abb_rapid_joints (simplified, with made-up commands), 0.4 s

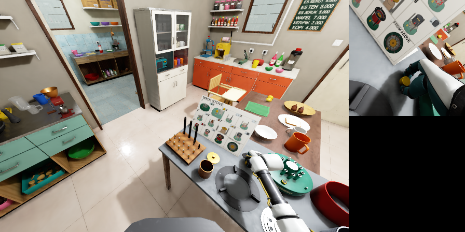R joints 4 34 84 21 -53 22, 460 -487 16, 0 0 -100, 94 -35 0, 25, tips 15 26 125, 24 66 126, 6 66 126, -10 40 66, -21 39 59. Torso joints 413. Base. Head -1 39. Camera 80 -7 727, 77 -1 -64, -2 -100 0
MoveAbsJ [4.1,33.7,83.6,20.7,-53.2,21.7], v10, fine, tool0;
g_MoveTo 25.2;
Set_thumb [15.2,25.9,124.6];
Set_index [23.7,66.4,125.5];
Set_middle [5.9,65.8,125.6];
Set_ring [-9.9,40.5,65.8];
Set_little [-20.7,39.3,59.5];
Set_torso [413.3];
Set_base [0.0,0.0,0.0];
Set_head [-0.9,39.0];

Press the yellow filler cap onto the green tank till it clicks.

MoveAbsJ [4.0,33.8,83.6,20.6,-53.2,21.7], v10, fine, tool0;
g_MoveTo 8.9;
Set_thumb [16.1,34.8,122.9];
Set_index [22.9,62.2,124.8];
Set_middle [6.0,61.1,124.0];
Set_ring [-9.9,40.5,63.8];
Set_little [-20.7,39.3,57.5];
Set_base [-0.2,0.0,0.0];
